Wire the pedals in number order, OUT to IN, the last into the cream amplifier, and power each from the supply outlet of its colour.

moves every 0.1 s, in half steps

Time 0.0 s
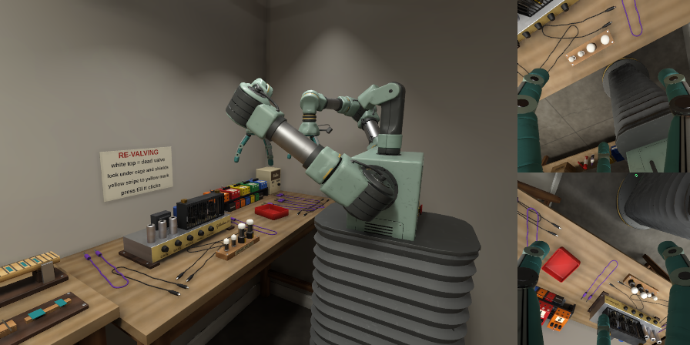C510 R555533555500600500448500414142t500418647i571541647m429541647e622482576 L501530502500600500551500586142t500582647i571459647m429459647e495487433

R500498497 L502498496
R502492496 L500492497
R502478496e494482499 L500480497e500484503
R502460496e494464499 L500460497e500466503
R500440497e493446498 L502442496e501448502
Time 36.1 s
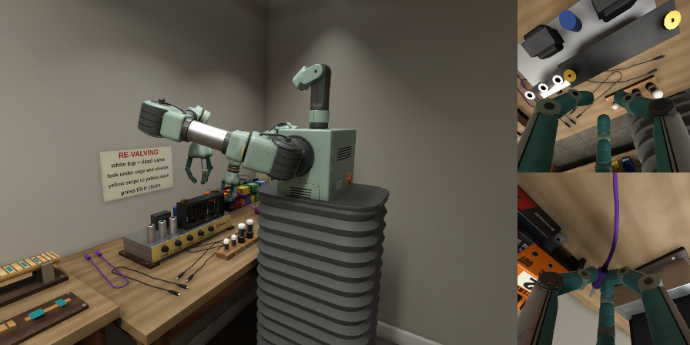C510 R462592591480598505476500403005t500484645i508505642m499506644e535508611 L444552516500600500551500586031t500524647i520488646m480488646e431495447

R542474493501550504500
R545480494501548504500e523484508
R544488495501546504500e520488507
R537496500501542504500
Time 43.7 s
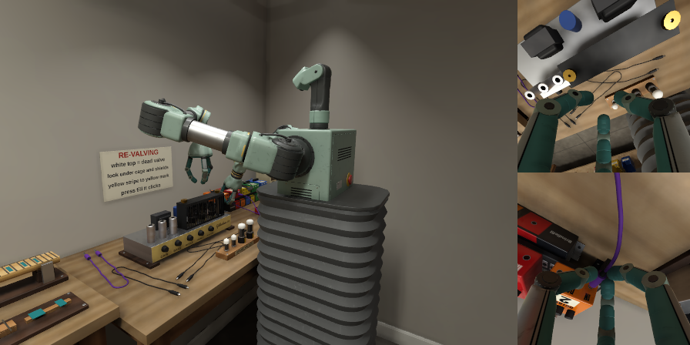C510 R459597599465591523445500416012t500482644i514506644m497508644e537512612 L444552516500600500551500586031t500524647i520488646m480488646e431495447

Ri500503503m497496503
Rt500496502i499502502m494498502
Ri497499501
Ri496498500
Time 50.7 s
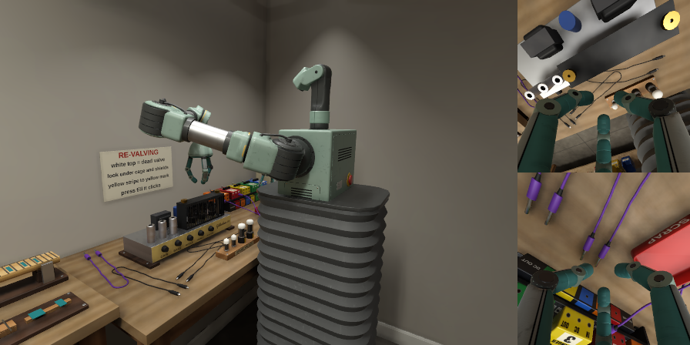C510 R516593644494600502460500408032t500476647i521512646m479512647e584512622 L444552516500600500551500586031t500524647i520488646m480488646e431495447

R514524509
R506512501
hold
hold
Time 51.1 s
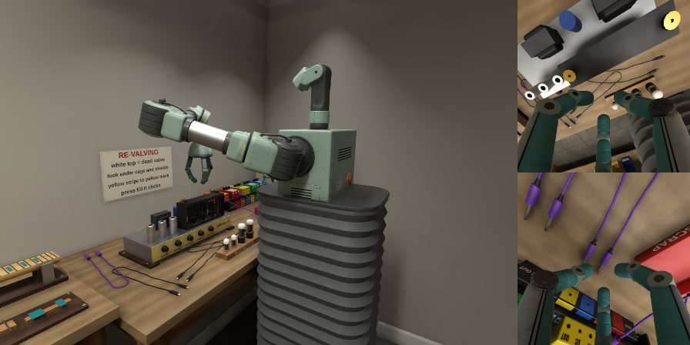C510 R517596645495600502460500408032t500476647i521512646m479512647e583514622 L444552516500600500551500586031t500524647i520488646m480488646e431495447

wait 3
R499496496
L501498494
hold
hold
L500498497
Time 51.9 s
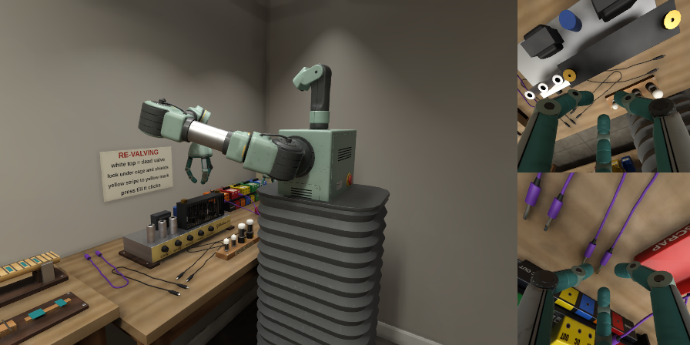C510 R517596645495600502460500408032t500476647i521512646m479512647e583514622 L444552516500600500551500586031t500524647i520488646m480488646e431495447

L500498497
hold
R500498497
R500508493500498500500
R498524491500496500500
R496548485500494500500
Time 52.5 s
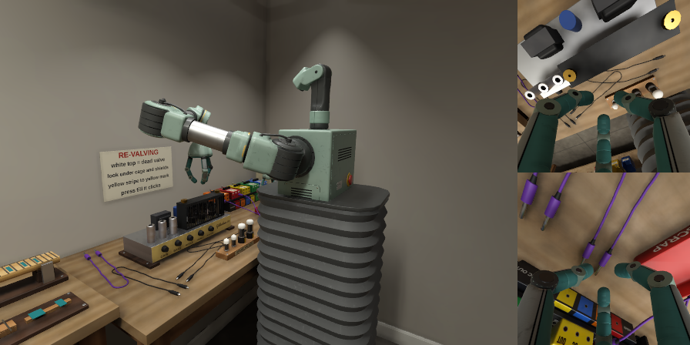C510 R516599644495600502462500408032t500476647i521512646m479512647e583514622 L444552516500600500551500586031t500524647i520488646m480488646e431495447

R495566484500494500500
R496570485500494500500
R497564490
R498550494
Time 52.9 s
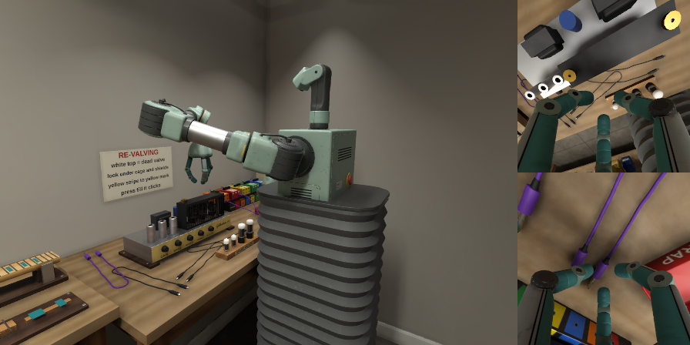C510 R516610642495600501464500407032t500476647i521512646m479512647e580519622 L444552516500600500551500586031t500524647i520488646m480488646e431495447

R499538496
R502524496
R502514496t500504500i497498500m504498500
R500506497t500505500i496498500
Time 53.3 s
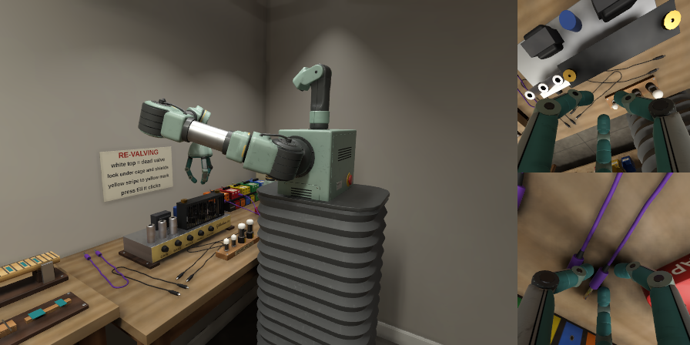C510 R516614642495600501464500407029t500478647i520512646m481511647e578522622 L444552516500600500551500586031t500524647i520488646m480488646e431495447

R500504497t500509500i493496500m507496500
R500506497t500505500i492495500m504497500
Rt500505500i496498501m504497500
R500508497t500499500i496498501m500500499
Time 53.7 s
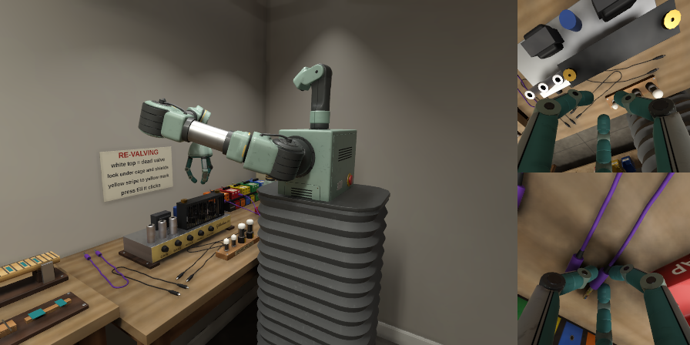C510 R516614642495600502464500407018t500483647i514508647m485509647e578522622 L444552516500600500551500586031t500524647i520488646m480488646e431495447

Rt500508496i492496495m510494494
Rt500523487i475486482m527484481
Rt500535476i464479465m537478466
Rt500536473i464476462m532478467
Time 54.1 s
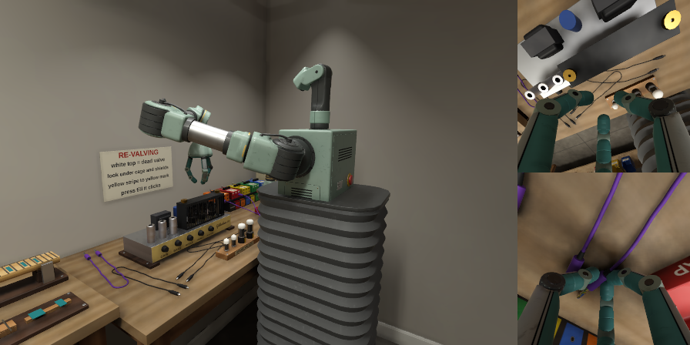C510 R516615643495600502464500407006t500485645i508508643m496508642e578523622 L444552516500600500551500586031t500524647i520488646m480488646e431495447

Ri468476465m527477471
Rt500534475m526476471
Ri467477464m529477466
hold
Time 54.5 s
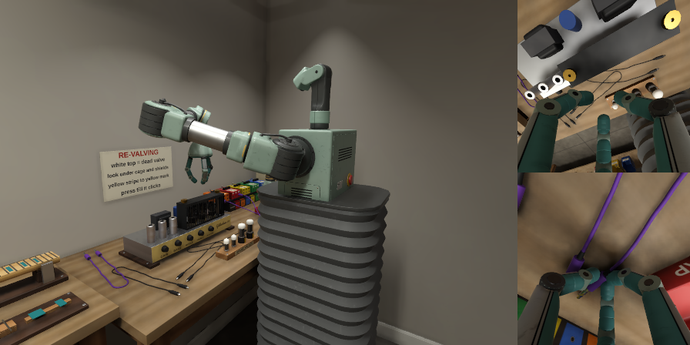C510 R515615643495600502464500407006t500486645i507508643m497508642e578523622 L444552516500600500551500586031t500524647i520488646m480488646e431495447

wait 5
R501498494
R501490494
R501482494
R502472496t500532478i469478468m528478470
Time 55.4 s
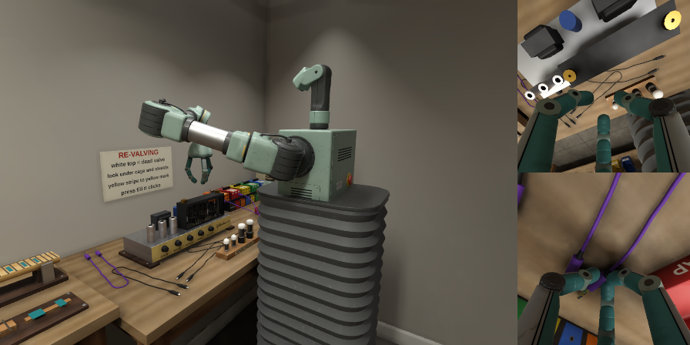C510 R515615642495600502465500406006t500486645i507508643m497508642e578522622 L444552516500600500551500586031t500524647i520488646m480488646e431495447

R502466496t500527483i473481475m523481477
R502462496t500525485i476482479m520482481
R498448494
R491430492
